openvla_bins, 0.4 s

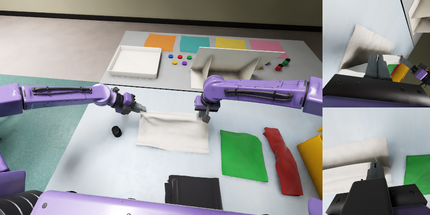R 194 30 686, 2 47 88, 100 7 -6, 3. L -91 11 701, 71 29 64, 66 -57 -48, 6. Base. Head 6 54. Camera 683, 0 -58 -81

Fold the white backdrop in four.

131 124 161 133 130 127 11 130 123 160 131 123 128 0 128 128 128 128 128
